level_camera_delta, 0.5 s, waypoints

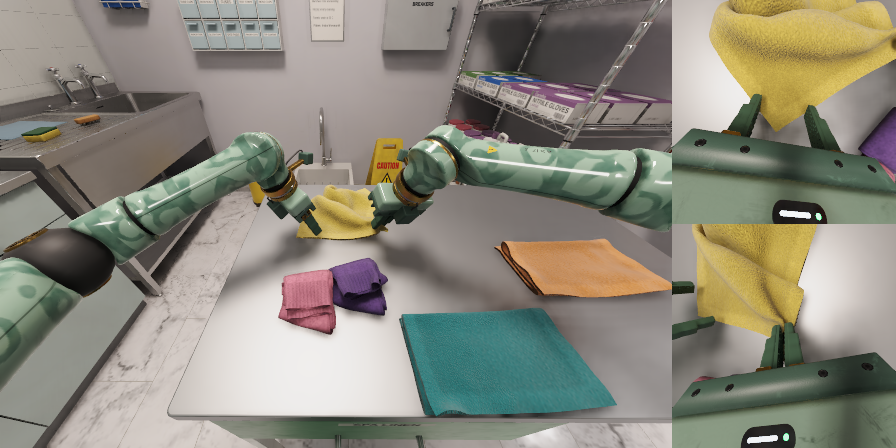R 98 330 397, -29 90 34, 94 19 29, 5. L -67 350 423, 32 92 24, 62 -1 -78, 59. Base. Head 0 40. Camera 1221, 0 64 77, 100 0 0

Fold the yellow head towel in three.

R499500500500500500499 L503509503500500500497 B500501500
